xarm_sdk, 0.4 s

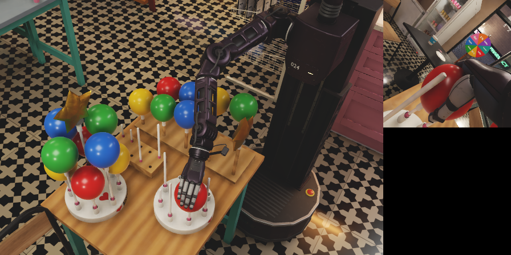R 714 -9 207, 36 10 -93, 81 46 36, 81, tips 12 -13 101, 18 98 100, 3 92 105, -11 92 102, -24 85 87. Base. Camera 1220 364 1204, -53 -41 -74, -65 76 4
arm.set_servo_cartesian([713.7, -8.7, 207.3, 158.7, 5.0, 117.8])
arm.set_gripper_position(850)
arm.move_thumb(12.4, -13.1, 101.3)
arm.move_index(18.2, 98.2, 99.7)
arm.move_middle(2.6, 92.4, 104.7)
arm.move_ring(-11.0, 91.9, 101.7)
arm.move_little(-24.0, 85.1, 87.2)
base.move(0.0, 0.0, 0.0)

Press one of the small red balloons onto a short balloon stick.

arm.set_servo_cartesian([713.0, -8.0, 202.6, 159.1, 5.0, 117.8])
arm.set_gripper_position(845)
arm.move_thumb(13.1, -5.1, 103.1)
arm.move_index(17.0, 83.5, 105.4)
arm.move_middle(3.7, 83.7, 105.7)
arm.move_ring(-10.2, 88.5, 102.8)
arm.move_little(-24.0, 85.7, 87.2)
